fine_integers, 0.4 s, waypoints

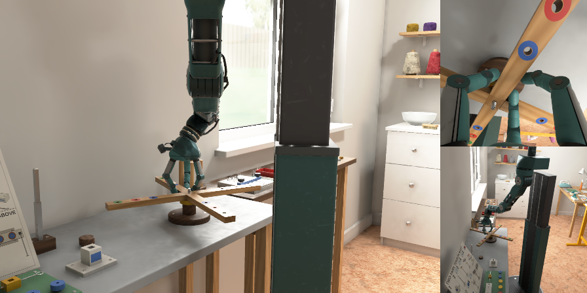R 195 -387 75, -2 5 -100, -82 -57 -2, 35, tips 0 -34 152, 18 11 149, -19 11 149. Base. Camera -56 875 412, 11 -98 -16, -99 -12 1
19507,-38676,7522,-27462,14399,594,3496,0,-3427,15196,1849,1067,14894,-1880,1086,14930,0,0,0

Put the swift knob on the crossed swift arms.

20106,-37812,11980,-28175,14145,-101,7039,0,-4279,15200,3599,2054,15215,-3825,2169,15150,20,0,0
